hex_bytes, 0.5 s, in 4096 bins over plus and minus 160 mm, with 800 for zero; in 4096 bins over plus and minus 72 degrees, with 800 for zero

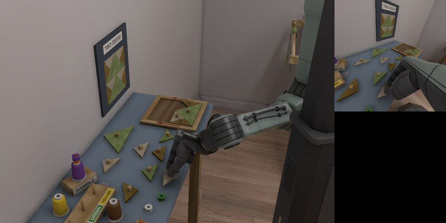R 8 702 839, -44 89 -7, -9 3 100, 0, tips 19 42 149, 22 68 151, 8 52 84, -13 49 75. Base. Camera 1603, 0 52 86, 100 1 0

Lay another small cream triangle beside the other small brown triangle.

8207FD7BA800800800FFF8007F38027FE81E80680080081E80080081E800800800
